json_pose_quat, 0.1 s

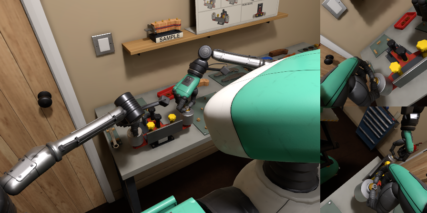R 477 -86 129, 0 3 -100, -28 96 3, 7, tips 18 31 106, 18 62 107, 6 45 63, -10 43 56, -22 42 51. L 477 134 129, 5 -1 -100, -99 10 -5, 1, tips 17 -35 105, 19 -57 106, 6 -45 63, -10 -43 56, -22 -42 51. Base. Camera -24 263 627, 71 -34 -62, -46 -88 -5
{"right": {"position": [0.477, -0.086, 0.129], "rotation": [0.000, -0.142, 0.990, 0.017], "gripper": 0.007, "thumb": [0.018, 0.031, 0.106], "index": [0.018, 0.062, 0.107], "middle": [0.006, 0.045, 0.063], "ring": [-0.010, 0.043, 0.056], "little": [-0.022, 0.042, 0.051]}, "left": {"position": [0.477, 0.134, 0.129], "rotation": [0.013, -0.671, 0.741, -0.021], "gripper": 0.001, "thumb": [0.017, -0.035, 0.105], "index": [0.019, -0.057, 0.106], "middle": [0.006, -0.045, 0.063], "ring": [-0.010, -0.043, 0.056], "little": [-0.022, -0.042, 0.051]}, "base": [0.000, 0.000, 0.000]}

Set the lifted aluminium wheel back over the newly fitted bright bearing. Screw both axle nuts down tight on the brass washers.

{"right": {"position": [0.478, -0.087, 0.129], "rotation": [-0.001, -0.143, 0.990, 0.017], "gripper": 0.000, "thumb": [0.018, 0.033, 0.105], "index": [0.018, 0.059, 0.106], "middle": [0.006, 0.044, 0.063], "little": [-0.021, 0.041, 0.052]}, "left": {"position": [0.477, 0.134, 0.132], "rotation": [0.012, -0.671, 0.741, -0.019], "gripper": 0.000, "thumb": [0.017, -0.037, 0.104], "index": [0.019, -0.054, 0.105], "ring": [-0.010, -0.042, 0.056]}}
